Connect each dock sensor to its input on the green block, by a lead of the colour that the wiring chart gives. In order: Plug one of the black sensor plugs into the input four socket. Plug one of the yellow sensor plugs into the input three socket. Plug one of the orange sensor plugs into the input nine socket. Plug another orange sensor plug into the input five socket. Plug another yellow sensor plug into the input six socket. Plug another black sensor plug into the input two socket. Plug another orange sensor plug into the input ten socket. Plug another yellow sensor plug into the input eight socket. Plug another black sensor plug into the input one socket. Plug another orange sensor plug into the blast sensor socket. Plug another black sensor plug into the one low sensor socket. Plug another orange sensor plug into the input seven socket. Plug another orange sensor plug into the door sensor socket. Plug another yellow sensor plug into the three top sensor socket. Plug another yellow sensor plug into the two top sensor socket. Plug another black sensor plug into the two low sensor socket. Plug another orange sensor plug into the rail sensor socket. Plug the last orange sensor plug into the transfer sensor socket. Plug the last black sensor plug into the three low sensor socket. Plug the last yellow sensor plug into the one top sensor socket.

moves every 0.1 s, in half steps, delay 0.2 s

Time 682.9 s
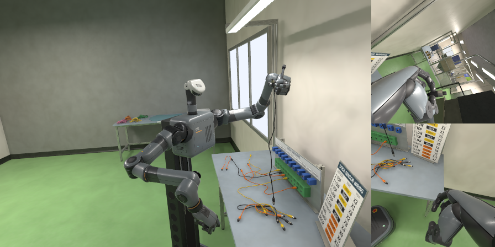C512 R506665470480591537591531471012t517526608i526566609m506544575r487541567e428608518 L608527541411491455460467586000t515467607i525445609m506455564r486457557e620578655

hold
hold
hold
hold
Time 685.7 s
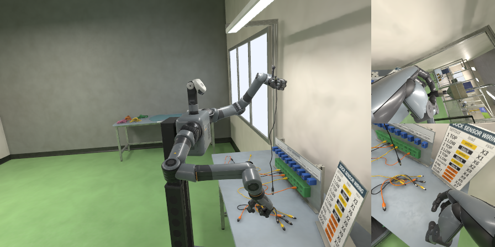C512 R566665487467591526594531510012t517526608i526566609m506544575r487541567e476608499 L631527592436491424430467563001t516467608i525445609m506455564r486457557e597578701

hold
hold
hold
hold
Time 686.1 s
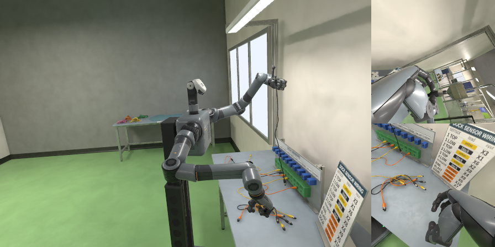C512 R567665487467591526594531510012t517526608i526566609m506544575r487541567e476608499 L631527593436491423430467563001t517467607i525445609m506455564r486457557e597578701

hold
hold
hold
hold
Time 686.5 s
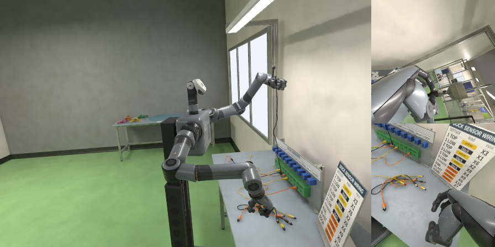C512 R567665487467591526594531510012t517526608i526566609m506544575r487541567e476608499 L631527593436491423430467563001t517467607i525445609m506455564r486457557e597578701

hold
hold
hold
hold
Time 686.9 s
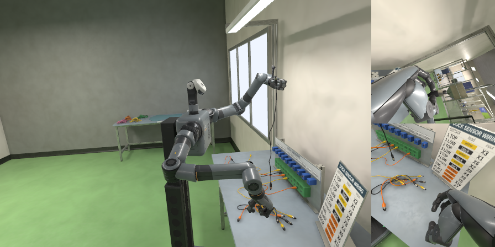C512 R567665487467591526594531510012t517526608i526566609m506544575r487541567e476608499 L631527593436491423430467563001t517467607i525445609m506455564r486457557e597578701

hold
hold
hold
hold
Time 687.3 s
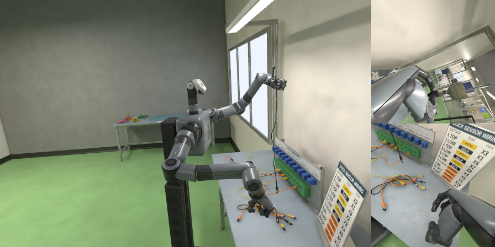C512 R567665487467591526594531510012t517526608i526566609m506544575r487541567e476608499 L631527593436491423430467563001t517467607i525445609m506455564r486457557e597578701

hold
hold
hold
hold
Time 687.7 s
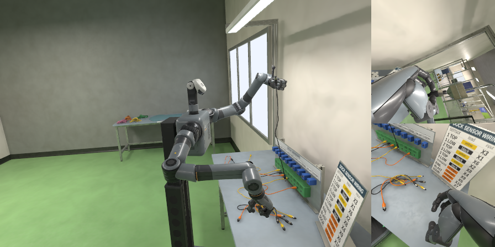C512 R567665487467591526594531510012t517526608i526566609m506544575r487541567e476608499 L631527593436491423430467563001t517467607i525445609m506455564r486457557e597578701

hold
hold
hold
hold
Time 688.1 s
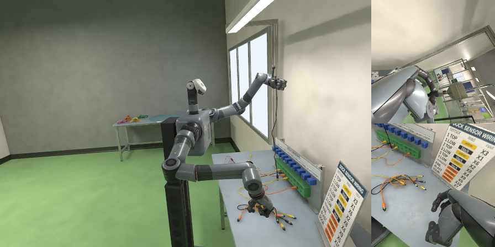C512 R567665487467591526594531510012t517526608i526566609m506544575r487541567e476608499 L631527593436491423430467563001t517467607i525445609m506455564r486457557e597578701

hold
L499500511501498502500
L498500523499498504500
L496502538500496506500
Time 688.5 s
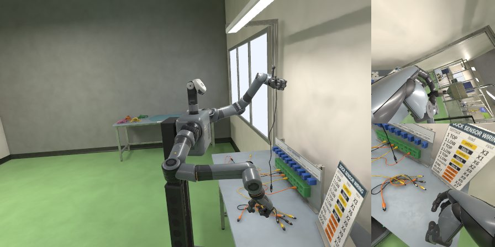C512 R567665487467591526594531510012t517526608i526566609m506544575r487541567e476608499 L631527593436491423430466563001t517467607i525445609m506455564r486457557e597578701

L495502551500494508500
L493502564498492509500
L492502575501492510500
L490504586503494510500t501490496i499509495
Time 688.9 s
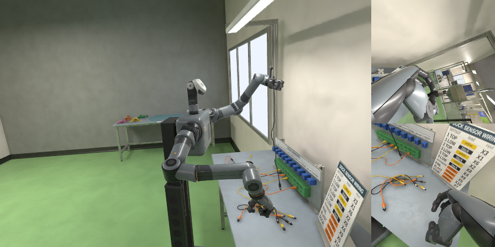C512 R567665487467591526594531510012t517526608i526566609m506544575r487541567e476608499 L630527602440487421429463560001t517467607i525445609m506455564r486457557e594579708

L490504598503494510500t502489495i499510494e445498563
L487504611506492507500t502488494i499511493e438498563
L484504623509494502500i499512493e445518550
L481506636514496498500t504488495e454532537
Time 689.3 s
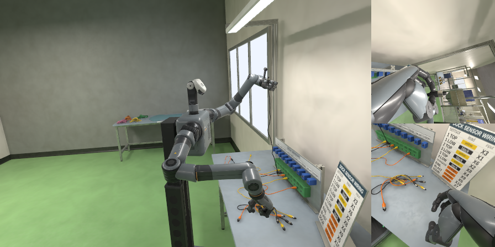C512 R567665487467591526594531510012t517526608i526566609m506544575r487541567e476608499 L629528621447484417428457555000t515467607i525445609m506455564r486457557e583580721

L482508648518496497500e454522535
L480508661523496492500e453506534
L474508671525496487500
L472508684529492484500
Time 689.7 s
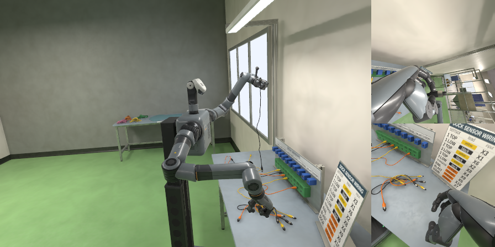C512 R567665487467591526594532510012t517526608i526566609m506544575r487541567e476608499 L625529651451493413425452546000t515467607i525445609m506455564r486457557e571584731

L472510694530486479500e462490521
L473510690525476479500e465498518
L474510679519468480500e459502517
L478510668512462482500e450502520
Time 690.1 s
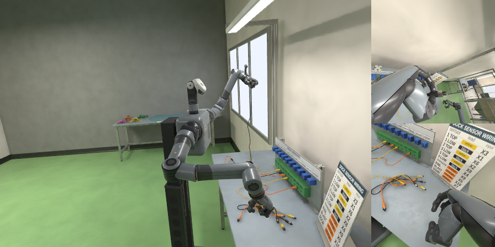C512 R567665487467591526594531510012t517526608i526566609m506544575r487541567e476608499 L619532691461517409415454528000t515467607i525445609m506455564r486457557e562584737

L480508655506456484500e446502521
L481506644499454488500e449506518
L485506635494454491500e462512512
L490506623491454496500
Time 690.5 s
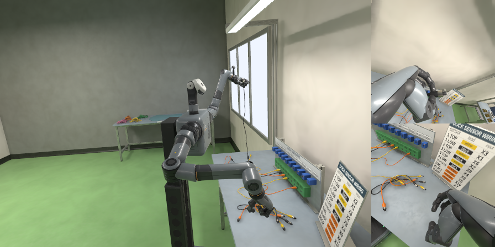C512 R566665487467591526594531510012t517526608i526566609m506544575r487541567e476608499 L616534726493526404406465497000t515467607i525445609m506455564r486457557e551585741

L493506610489456499500
L493506595488460501500
L492506585488466501500
L493504572488472503500
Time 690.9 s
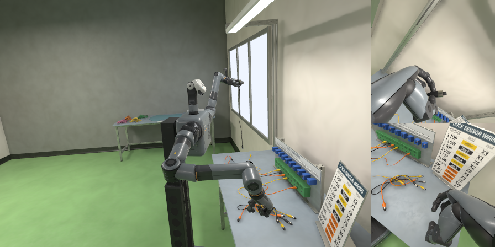C512 R567664487467591526594531510012t517526608i526566609m506544575r487541567e476609499 L614534751526519405411466469000t515467607i525445609m506455564r486457557e546588743

L496504559488476503500
L498504544490482503500
L499510527493488504500
L507534488498494507500t504492497i500508495
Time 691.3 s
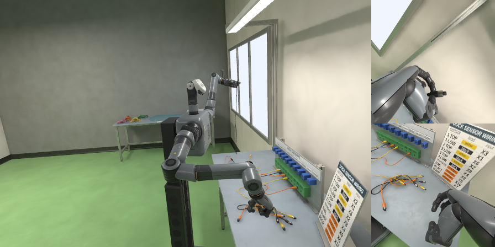C512 R566665487467591526594531510012t517526608i526566609m506544575r487541567e476609499 L613534766544512411420461455000t515467607i525445609m506455564r486457557e544587743

L513560449501500512500t503495498i499505497e481566499
L517568417502504514500e460572498
L517566396502504514500t503493497i500507496e461570494
L516560384504502514500t503492496i499508495e471560491
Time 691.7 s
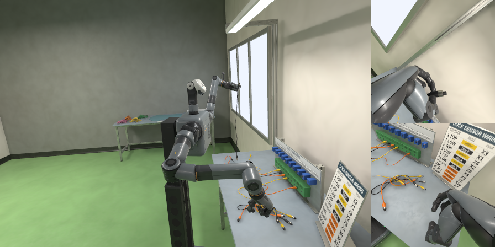C512 R567664487467591526594532510012t517526608i526566609m506544575r487541567e476608499 L615543761546514412424456453001t516467608i525445609m506455564r486457557e542595743

L517552379504500514500t503491496i499509494
L519554381504500515500t503489495i499510493
L520558383502500516500t503488495i499511493
L522566390502498516500t503488494i499512492
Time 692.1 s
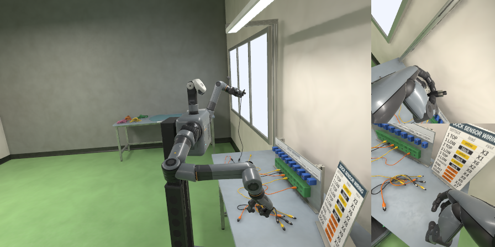C512 R566665487467591526594531510012t517526608i526566609m506544575r487541567e476608499 L619556736544521413429449452001t516467607i525445609m506455564r486457557e535609741

L521576397503498518500t504488494
L519582403501498520500
L520588407500496523500t504490496i499510494
L521592411500496523500t504489495i499511493e480500501
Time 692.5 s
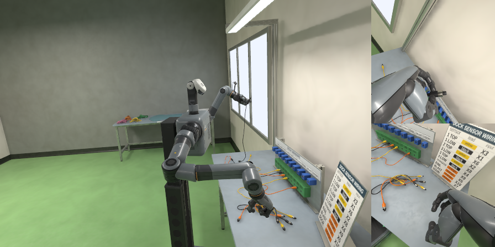C512 R566665487467591526594531510012t517526608i526566609m506544575r487541567e476608499 L623572712542528414436441450000t515467607i525445609m506455564r486457557e531616739

L521596418501496525500t504488494
L523600423501494527500
L523602425503492526500
L521606432505490526500
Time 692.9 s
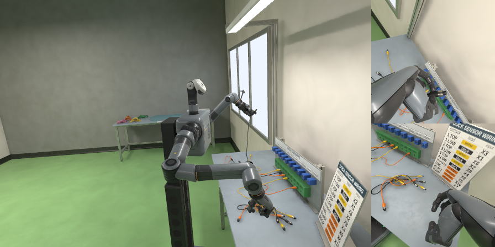C512 R566665487467591526594531510012t517526608i526566609m506544575r487541567e476608499 L628593693539536415450431448000t516467607i525445609m506455564r486457557e527616739

L519612439505490528500
L515616448507488527500e529476507
L511618456511486526500e536476505
L502620462513484525500
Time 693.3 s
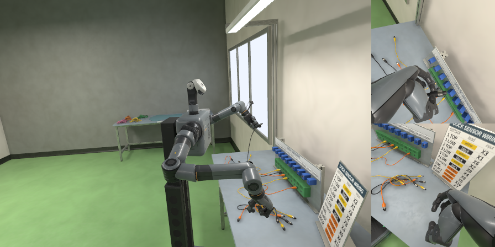C512 R566665487467591526594531510012t517526608i526566609m506544575r487541567e476608499 L632617679537546419468424443000t516467607i525445609m506455564r486457557e530611741

L495622468514484527500
L490622472518484526500
L488622478519482524500
L490624486523480523500e554532477
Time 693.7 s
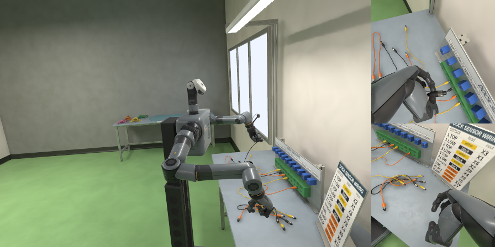C512 R566665487467591526594531510012t517526608i526566609m506544575r487541567e476608499 L632644671534561428490426433000t516467607i525445609m506455564r486457557e539606742

L495624491524478520500e541592453
L511624495525476516500e528632428
L528620496526476512500e523636409
L545608496525480508500e531602409
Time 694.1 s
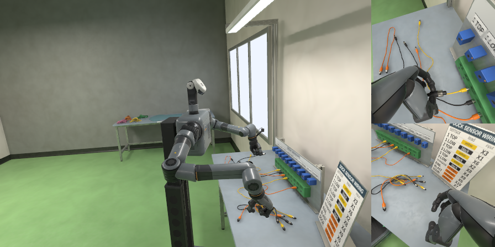C512 R567665487467591526594531510012t517526608i526566609m506544575r487541567e476608499 L630672669533577445512439422000t516467607i525445609m506455564r486457557e550614736

L560588498522484504500e539566417
L562560500515488500500e537544430
L554536500508492500500
L544520502
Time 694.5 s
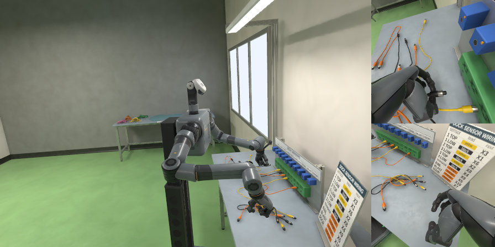C512 R567665487467591526594531510012t517526608i526566609m506544575r487541567e476608499 L641693669535586464526454415000t516467607i525445609m506455564r486457557e557636717

L536510503502498499500
L519504501
Lt503490496i499510494
L501498502499498498500t503494498i499507496
